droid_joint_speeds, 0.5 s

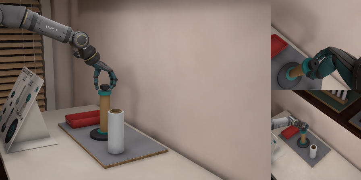R joints 3 38 0 74 -3 32 6, 653 -18 984, -1 1 -100, 99 -11 -2, 45, tips 12 11 105, 18 68 106, 3 67 105. Torso joints 553. Base. Camera 148 -1105 1241, 50 84 -22, 86 -51 1

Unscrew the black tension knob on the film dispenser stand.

[-0.45, 0.66, -0.70, -0.98, -0.07, 1.22, 1.78, 0.47, 0.000, 0.003, 0.000, 0.000, -0.004, 0.000, 0.002, -0.003, -0.001, 0.000, 0.000, 0.000, 0.000]
